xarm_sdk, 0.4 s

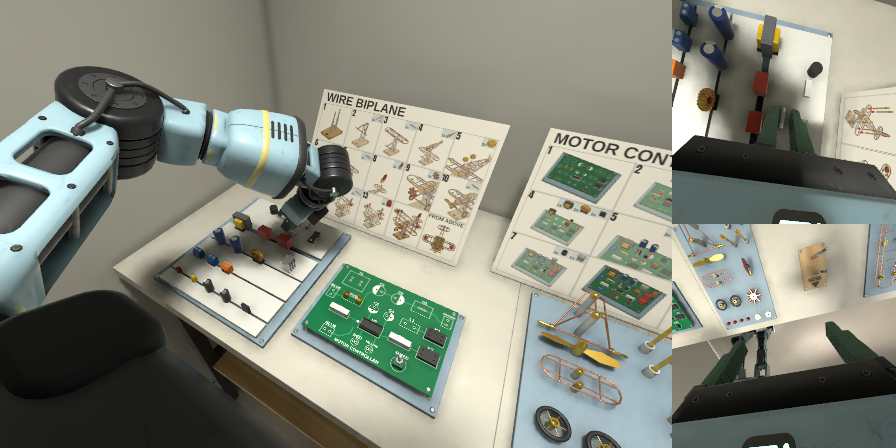R 413 -384 324, 0 0 -100, 0 -100 0, 110. L 565 406 35, 2 56 -83, 100 -3 0, 16. Base. Head 31 41. Camera 173 44 490, 64 39 -66, 52 -85 0
right.set_servo_cartesian([413.4, -384.0, 324.4, -179.9, -0.1, 0.0])
right.set_gripper_position(850)
left.set_servo_cartesian([565.4, 405.7, 35.0, 179.8, -33.9, 88.2])
left.set_gripper_position(122)
base.move(0.0, 0.0, 0.0)
head.move(31.4, 41.3)

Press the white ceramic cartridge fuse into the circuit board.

right.set_servo_cartesian([413.3, -383.9, 324.4, -179.9, -0.1, 0.0])
left.set_servo_cartesian([566.0, 405.0, 30.0, 179.6, -33.9, 89.2])
